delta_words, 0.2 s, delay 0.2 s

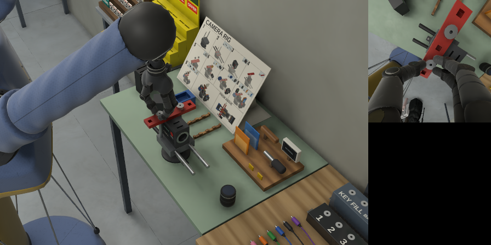R -98 1135 1215, 0 100 0, 85 0 -53, 14, tips 0 -19 176, 15 17 178, -15 18 177. Base. Camera 1342, -1 70 71, 100 1 0

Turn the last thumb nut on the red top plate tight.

R right 2 away 2 cw 47 close 14t500517492i500486494m500487496 B500500500
